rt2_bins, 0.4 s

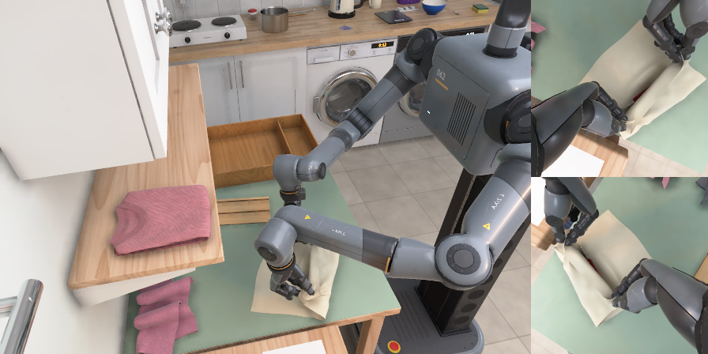R 480 50 885, -65 28 -71, 75 10 -65, 0, tips 15 41 124, 24 49 124, 6 53 126, -12 46 120. L 530 208 885, -66 28 -70, -57 41 71, 0, tips 14 -39 124, 24 -49 125, 6 -51 127, -14 -42 56. Base. Camera 681 720 1699, -9 -76 -64, -99 16 -5

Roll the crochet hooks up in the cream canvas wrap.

0 132 127 121 129 133 128 255 128 128 128 128 128 128 128 128 128 128 128 128 131 127 121 130 135 128 255 128 128 128 128 128 128 128 128 128 128 128 128 128 128 128
